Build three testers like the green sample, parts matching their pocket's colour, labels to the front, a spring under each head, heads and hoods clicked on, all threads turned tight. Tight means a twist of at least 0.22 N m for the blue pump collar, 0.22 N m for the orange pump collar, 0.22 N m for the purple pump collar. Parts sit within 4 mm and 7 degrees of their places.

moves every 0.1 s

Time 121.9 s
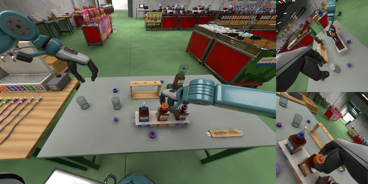C544 R538598325501600500474500597028t516525624i524568625m506568625e613545272 L445561335500600499408500461026t515474625i523433625m506433625e377534278 E512545

R500501500500535500500
R500501501500541500500e473503522
R500501500500547500500
R500501500500550500500e460504525
R499501500500547500500e460492523
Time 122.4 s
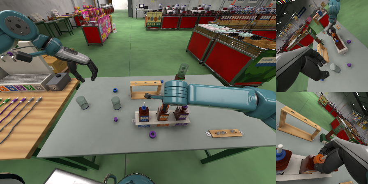C544 R538597325500600500545500589028t516525624i523568625m506568625e598547283 L445561335500600499408500461026t515474625i523433625m506433625e377534278 E512545

R500501500500530499500t501515496m500494498
hold
hold
hold
hold
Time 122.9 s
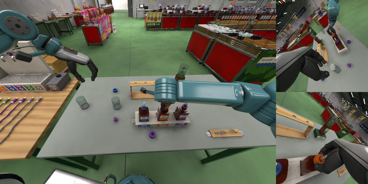C544 R538597325501600500567500574028t515525624i523568625m506568625e591545286 L445561335500600499408500461026t515474625i523433625m506433625e377534278 E512545

Rt501511498i499494499m500496499e500493500
R500500500500499500500t500504500i500498500m500498500
R500501500500498500500t500499500i500501500m500501500e501491500
R500501500500494500500t500499500i500501500m500501500e504490499
R500501501500477500500t500499500i500502500m500502500
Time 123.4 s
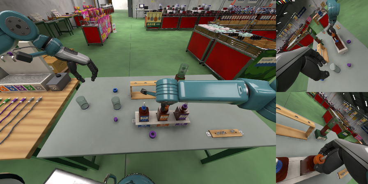C544 R538598325501600500563499577032t515523624i524569625m506569625e592541286 L445561335500600499408500461026t515474625i523433625m506433625e377534278 E512545

R500500500500457501500t500498500i500503500m500503500
R501500499500448500500t500496500i500504500m500504500
R501499500500447500500
R499499500500454500500i500502500m500503500
R499499500500463501500
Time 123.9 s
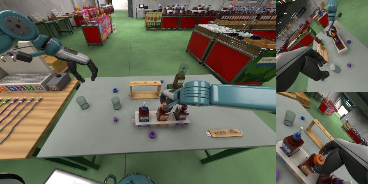C544 R538598325501600500477500597040t515519624i524574625m506574625e610539275 L445561335500600499408500461026t515474625i523433625m506433625e377534278 E512545

R500500500500468501500i500501500
R501500501500471500500e510493490
R501500501500471500500
R500499501500471500500
R500500500500471500500
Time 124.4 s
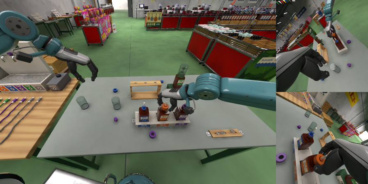C544 R538598325501600500429500571041t515519624i524574626m506575625e615537270 L445561335500600499408500461026t515474625i523433625m506433625e377534278 E512545

R500500500500471500500
R500500500500471500500
R499500500500471500500
R500500499500471500500
R500501499500470500500
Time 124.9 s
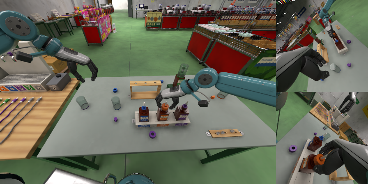C544 R538597325500600500403500524041t515519624i524574626m506575625e613541272 L445561335500600499408500461026t515474625i523433625m506433625e377534278 E512545

R500501500500466500500
R500500501500461499500
R500500500500455499500e468505524
R500500500500449499500
R500500500500446500500e453498527
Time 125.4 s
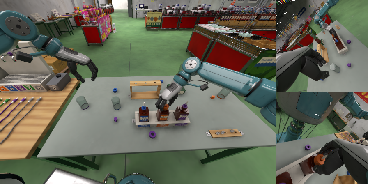C544 R538598325500600500416500446041t515519624i524575626m506575625e599546282 L445561335500600499408500461026t515474625i523433625m506433625e377534278 E512545

R499501500500446500500
R500500501500446499500e447492521
R500500500500449499500
R500499500501468499500
R501500500501488498500
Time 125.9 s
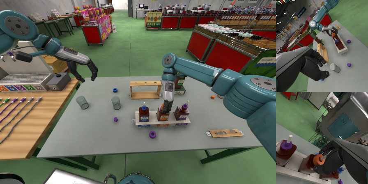C544 R538597325499600500479500402041t515519624i524575626m506575625e576543291 L445561335500600499408500461026t515474625i523433625m506433625e377534278 E512545

hold
Rt500503500i500497500m500497500
Rt500506500i500495500m500495500
Ri500495500
Rt500505500i500495500m500495500
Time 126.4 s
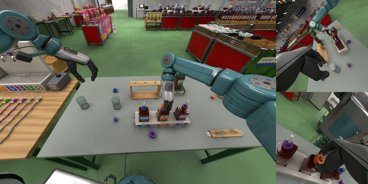C544 R538597325501600500480500402032t515523625i524570626m506570625e575543291 L445561335500600499408500461026t515474625i523433625m506433625e377534278 E512545

Rt500499500i500495500m500495500
Rt500501500i500499500m500499500
Rt500508498i500498499m500498499
Rt501515496i499496498m500497498
R500500501500504500500t501518496i499493498m500494498
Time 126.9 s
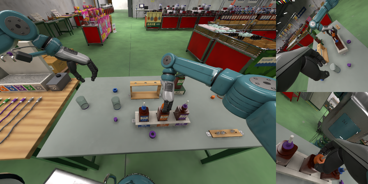C544 R538597325501600500479500402029t515525624i524569625m506569625e576543291 L445561335500600499408500461026t515474625i523433625m506433625e377534278 E512545

R500500500500522500500t501515496m500493497
R500500500500541500500i499492499e536502490
R501500500501551501500i499492498m500492497
R501500500501553501500
R500500500500553500500e549499474
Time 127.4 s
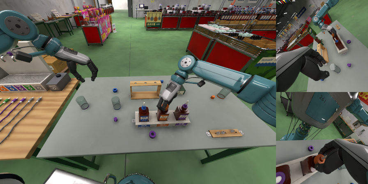C544 R538598325501600500415501447028t515525624i524568625m507569625e594545285 L445561335500600499408500461026t515474625i523433625m506433625e377534278 E512545

R500500501500552500500
R500500500500548501500e537491475
R500500500501542501500
R500500500501536501500
R500500501501531500500t503515496m499493498
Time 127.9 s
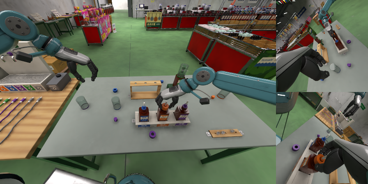C544 R538598325501600500403501523028t515525624i524568625m507569625e612540273 L445561335500600499408500461026t515474625i523433625m506433625e377534278 E512545

R501500500500529500500e509483491
R501500500500528500500
R500500500500528501500
R500500500500528501500
R500500500500528500500
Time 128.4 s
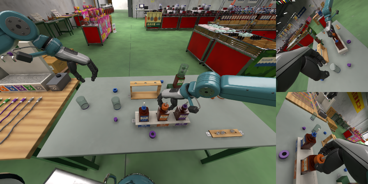C544 R538598325500600500427500568028t515525624i524568625m506569625e615532270 L445561335500600499408500461026t515474625i523433625m506433625e377534278 E512545

R500500500500528500500
R500500500500529500500
R500500500500529500500e493502507
R500500501500528500500
R500500501500530500500
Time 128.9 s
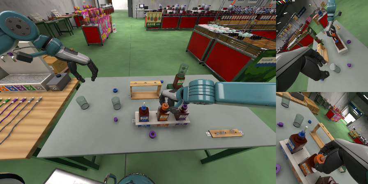C544 R538598325501600500471500596028t515525624i524568625m506569625e612533273 L445561335500600499408500461026t515474625i523433625m506433625e377534278 E512545

R499501500500537500500e480502518
R499501500500545500500
R500500500501551500500
R500500500501549500500e460505524
R500500500500531499500
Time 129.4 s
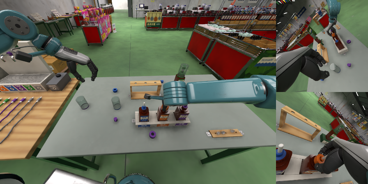C544 R538598325500600500550500587028t515525624i524568625m506569625e596535284 L445561335500600499408500461026t515474625i523433625m506433625e377534278 E512545

hold
R501500500500502500500
hold
hold
Rt502511498i499494499m500495499
R500500500500499500500t501504500i500498500m500498500
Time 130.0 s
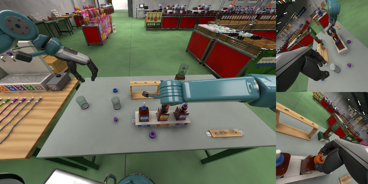C544 R538598325500600500554500584028t515525624i524568625m506569625e594535285 L445561335500600499408500461026t515474625i523433625m506433625e377534278 E512545

R500500500500498500500t500499500i500501500m500501500
R500500500500494500500t500499500i500501500
R500501500500477500500t500499500i500502500m500502500
R500501500500459500500t500498500i500502500m500503500e531495481
R501500500500452500500t500497500i500503500m500504500
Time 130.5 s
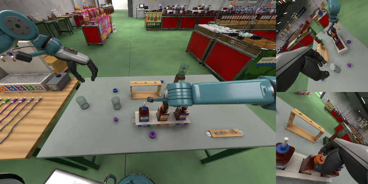C544 R538598325500600500523500597034t516523624i524571625m506572625e601534281 L445561335500600499408500461026t515474625i523433625m506433625e377534278 E512545

R501499500500453500500m500502500
R500500500500460500500i500502500e524496480
R500500500500468501500t500499500i500502500
R500499500499472501500t500499500m500501500
R501500500499472500500
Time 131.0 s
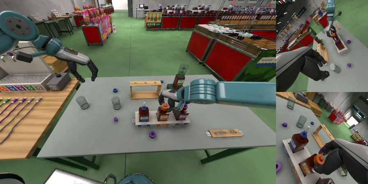C544 R538598325500600500455501589039t515520624i524574625m506574625e613532272 L445561335500600499408500461026t515474625i523433625m506433625e377534278 E512545

R501500500500472500500t500499500i499501500
R500500500500472500500
R500500500500472500500
R500500501500472500500t500499500
R500500500500472500500
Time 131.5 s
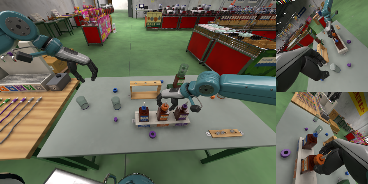C544 R538598325501600500416501555041t515519624i523575625m506575625e614533271 L445561335500600499408500461026t515474625i523433625m506433625e377534278 E512545

R500501499500472500500
R500500500500472500500e493512508
R499500500500471500500
R499500500500466500500
R500500500500460500500
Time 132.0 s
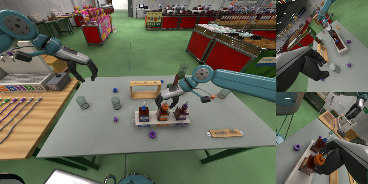C544 R538598325500600500400500503041t515519624i523575625m506575625e609540275 L445561335500600499408500461026t515474625i523433625m506433625e377534278 E512545

R500500500500454500500e468509522
R500501500500450500500
R500501500500448499500
R500501500500447499500e450499523
R500500500501447499500
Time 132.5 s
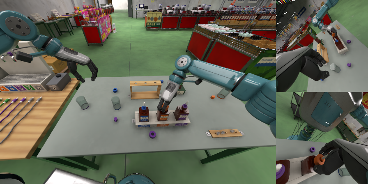C544 R538598325499600499437499422041t515519624i523575625m506575625e588544288 L445561335500600499408500461026t515474625i523433625m506433625e377534278 E512545

R500499500501451499500
R500500500500470499500
R501500501500489498500
hold
Rt500503500i500497500m500497500
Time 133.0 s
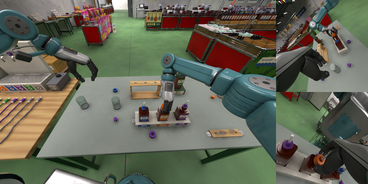C544 R538598325500600499479500402041t515519624i523575625m506575625e575543291 L445561335500600499408500461026t515474625i523433625m506433625e377534278 E512545

Rt500505500i500495500m500495500
hold
Rt500504500i500495500m500495500
Rt500501500i500495500m500495500
Rt500499500i500498500m501500500
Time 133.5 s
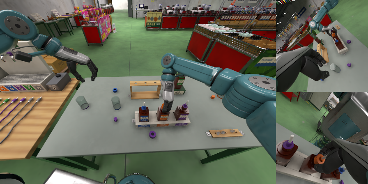C544 R538598325501600500479500402032t515523624i524569626m506569626e575543291 L445561335500600499408500461026t515474625i523433625m506433625e377534278 E512545

Rt500506499i500498499m500498499
Rt501513497i500496499m500496498
R500501500500503500500t501517496i499494498m500493497
R500501500501522500500i499493498e519498496
R500500500501542500500i499492498m500492497
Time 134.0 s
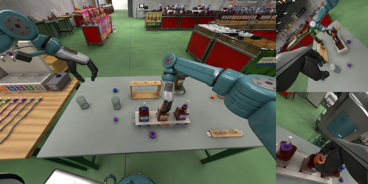C544 R538598325501600500467501406029t515525624i524568625m507569625e579542291 L445561335500600499408500461026t515474625i523433625m506433625e377534278 E512545

R501500500500551501500t502515497m499492498
R501500500500553501500e550501480
R500500500500553501500
R500501500500552501500e545494473
R500501500500548501500
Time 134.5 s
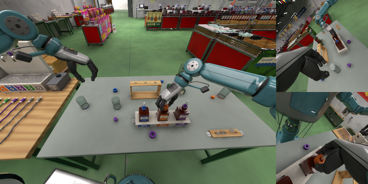C544 R538598325501600500404501473029t515525624i524568625m506569625e603542280 L445561335500600499408500461026t515474625i523433625m506433625e377534278 E512545

R500500500500543500500
R500501500501537500500
R500501500501531501500e514483487
R501501500500528501500
R501501500500528500500t502513497i499494499m500493498
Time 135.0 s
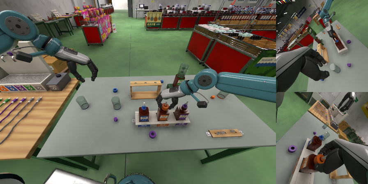C544 R538598325501600500406501533029t515525624i524568625m506569625e613534272 L445561335500600499408500461026t515474625i523433625m506433625e377534278 E512545

R500501500500528500500t502510497i499495499m500494498
R500501500500528500500t502512497
R500501500499528500500t502511498
R500501500500529500500
R500501500500529500500t502512498
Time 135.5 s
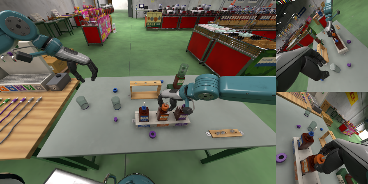C544 R538598325501600500439501579029t515524624i524568625m506568625e613528271 L445561335500600499408500461026t515474625i523433625m506433625e377534278 E512545

R500501501500529501500t502514497i499494499
R501500501500529501500t502515497i499493499m500493498e492503508
R501500501501530500500t502516496
R500501501500537499500m500492498
R499501500500545500500t502514497m500493498e471504523
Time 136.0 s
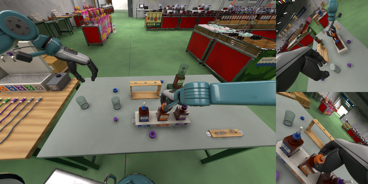C544 R538598325500600500492500600029t516525624i524568626m507569625e607530277 L445561335500600499408500461026t515474625i523433625m506433625e377534278 E512545

R500501500500550500500t502515496i499492498m499492497
R500501500500549500500e462505523
R500501500500531500500
R500500500500512499500i499493498
Rt502511498i499495499m500495499
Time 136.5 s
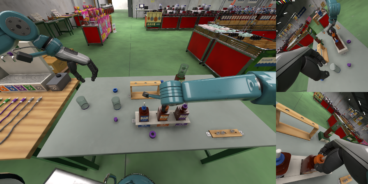C544 R538598325500600500554500584029t516524624i524568625m506568625e593532285 L445561335500600499408500461026t515474625i523433625m506433625e377534278 E512545

hold
hold
R500501500500499500500t501508498i499496499m500496498
R500501500500498500500t500503500i500499500m500498500
R500501500500498500500t500499500i500501500m500501500
R501500500500495500500t500499500i500501500m500502500
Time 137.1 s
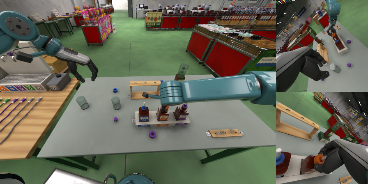C544 R538598325501600500552500585031t516523625i524569626m506569626e593532285 L445561335500600499408500461026t515474625i523433625m506433625e377534278 E512545

R501501500500477500500t500499500i500502500m500502500
R500501501500459500500t500498500i500502500m500503500e533494481
R500500500500452500500t500496500i500505500m500505500
R500499500500453500500m500504500
R500499500500461501500e525496480
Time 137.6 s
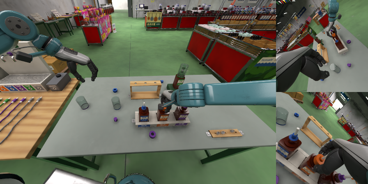C544 R538599325501600500489500599040t516519625i524574626m506574626e607531276 L445561335500600499408500461026t515474625i523433625m506433625e377534278 E512545

R500499500500468501500
R500500500500471500500t499500500
R500500500500472500500
R500500500500472500500
R500500500500472500500
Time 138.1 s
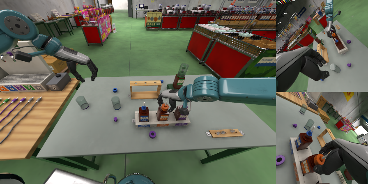C544 R538598324501600500437501578042t515518625i524575626m506575626e613528271 L445561335500600499408500461026t515474625i523433625m506433625e377534278 E512545

R501500501500472500500
R501500501500472500500
R500500500500472500500
R500500499499472500500
R500500499499472500500e493515508
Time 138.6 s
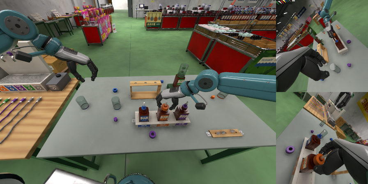C544 R538598325501600500407501537042t515518625i524575626m506575626e613533272 L445561335500600499408500461026t515474625i523433625m506433625e377534278 E512545

R499500500500471500500
R499500500500466500500
R500501500500460500500
R500501500500454500500e469512523
R500500500500449500500
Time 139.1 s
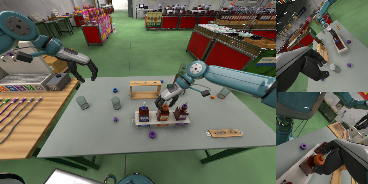C544 R538598325500600500405500470042t515518625i524575626m506575626e603541280 L445561335500600499408500461026t515474625i523433625m506433625e377534278 E512545

R499500500500447500500
R500500500500447499500e449499523
R500500500501448499500
R500500500501451499500
R500501500500469499500
